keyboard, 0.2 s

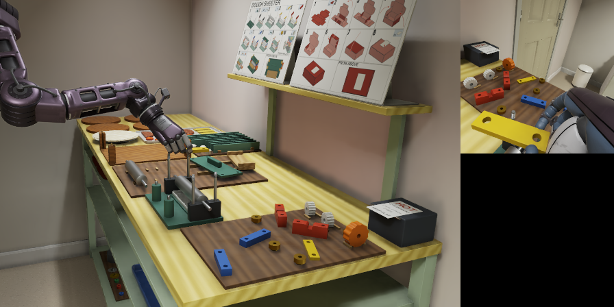R -109 302 1109, 38 87 30, 61 1 -80, 10, tips 15 23 91, 15 54 92, 5 38 53, -8 36 47, -18 35 42. Base. Camera 486, 1 26 97, 100 -3 0

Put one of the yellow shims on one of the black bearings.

> d14 f17 s21 e7 x10 thumb 0 1 -1 index 0 -1 0
